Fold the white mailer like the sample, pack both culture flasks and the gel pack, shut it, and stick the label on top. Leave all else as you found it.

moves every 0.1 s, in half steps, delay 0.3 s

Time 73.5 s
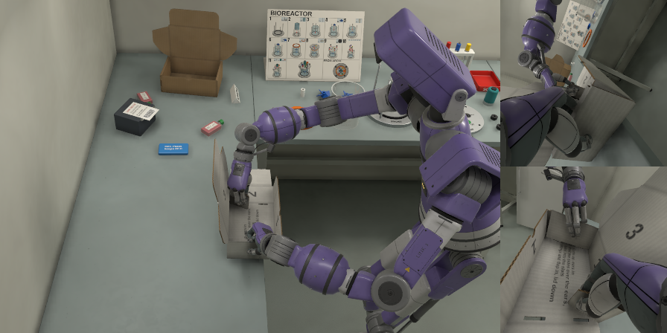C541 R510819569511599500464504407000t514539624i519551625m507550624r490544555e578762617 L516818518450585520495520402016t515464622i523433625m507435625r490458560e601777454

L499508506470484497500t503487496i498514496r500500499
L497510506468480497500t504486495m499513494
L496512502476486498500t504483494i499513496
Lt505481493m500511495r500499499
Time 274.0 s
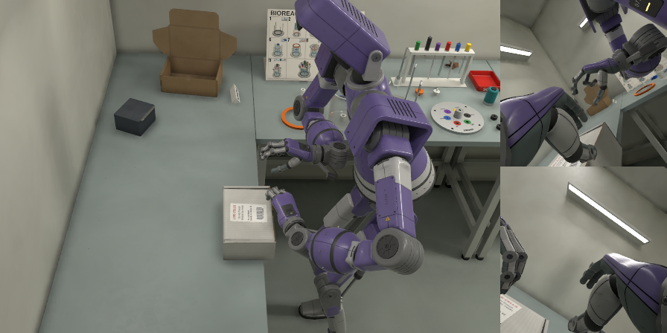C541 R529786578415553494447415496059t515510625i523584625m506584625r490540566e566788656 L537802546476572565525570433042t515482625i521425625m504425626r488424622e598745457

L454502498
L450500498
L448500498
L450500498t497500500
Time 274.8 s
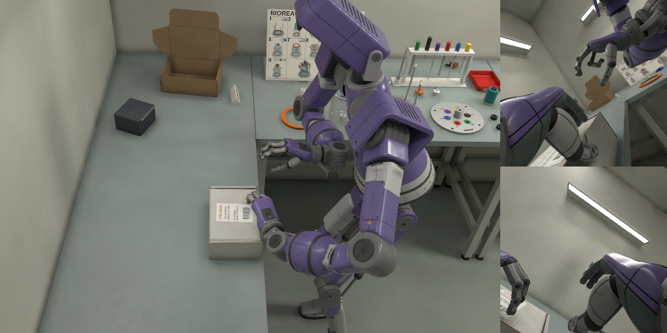C541 R529786578415553494447415496060t515510625i523584625m506584625r490540566e566788656 L521809549476572565525570433042t517482625i521425625m504425626r488424622e586755463

L478454498t499500500
L448474498t501500501
L434498496t502500501
L454504498t502500500
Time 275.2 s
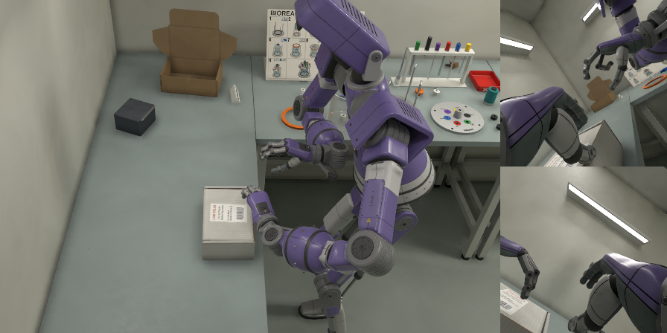C541 R529786578415553494447415496060t515510625i523584625m506584625r490540566e566788656 L518802549476572565525570433042t513482624i521425625m504425626r488424622e585751461

hold
L500500498
hold
L498502500
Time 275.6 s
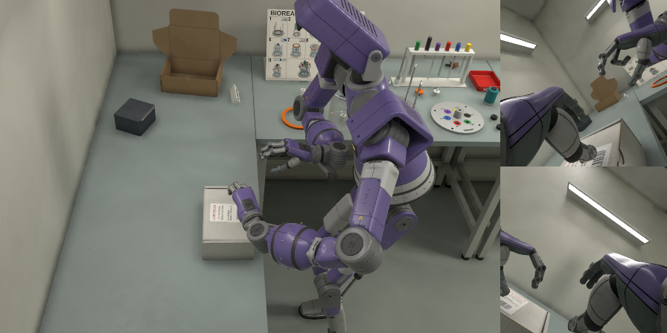C541 R529786578415553494447415496060t515510625i523584625m506584625r490540566e566788656 L507799548476572565525570433042t515482625i521425625m504425626r488424622e578752463

L498514502
L500528500500502500500
L500532500
L500528500
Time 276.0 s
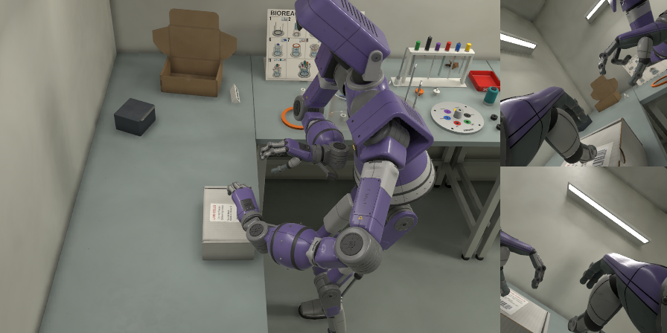C541 R529786578415553494447415496060t515510625i523584625m506584625r490540566e566788656 L507799548476572565525570433042t515482624i521425625m504425626r488424622e578752463

L500522502
L500510504t499509502
L500486504t499513503
L494464502t499515503
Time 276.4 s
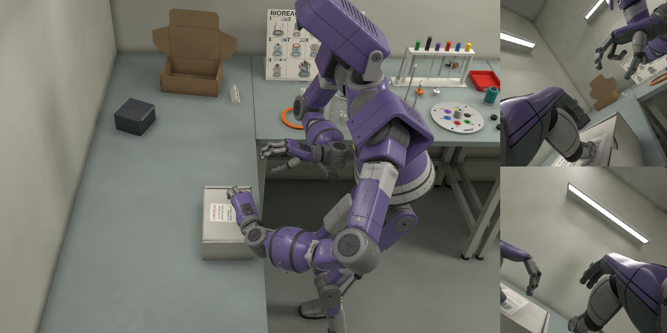C541 R529786578415553494447415496060t515510625i523584625m506584625r490540566e566788656 L507804548476572566524570433034t516474623i521425625m504425626r488424622e577754465

L462468498t499513501
R500500500 L434492498t500501500
L448522500t500496499
L482540500
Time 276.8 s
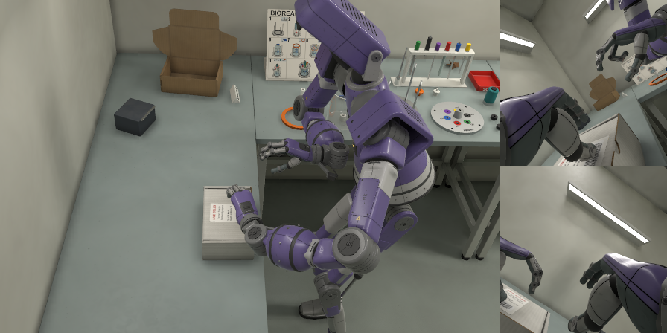C541 R529786578415553494447415496060t515510625i523584625m506584625r490540566e567788656 L506801548476572565524569432043t515483625i521425625m504425626r488424622e577753464

L500530500
L502514502
L502478504t500510502
L504448500t500514502i500498500m500498500r500498500
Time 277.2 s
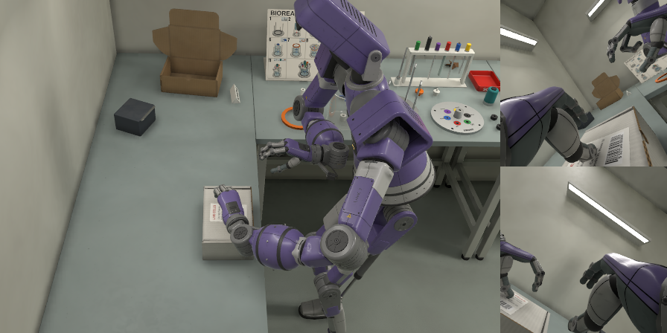C541 R529786578415553494447415496060t515510625i523584625m506584625r490540566e566788656 L497803548477572566524570433037t516477624i521425625m504425626r488424622e570755468

L516436482t500515501i500493500m500492500r500493500
L532446462t500513500i500487500m500487500r500488500
L544460444i500489500m500489500r500489500
L550470436
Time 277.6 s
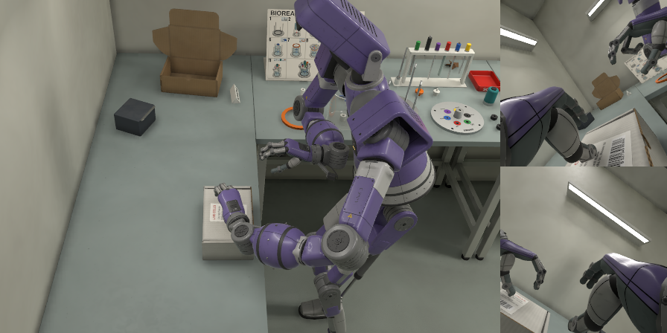C541 R529786578415553494447415496060t515510625i523584625m506584625r490540566e566788656 L497797547476572565524569432046t515485625i521424625m504424626r488423622e572751465

L554474432
L554476434
L552476434
L552476434
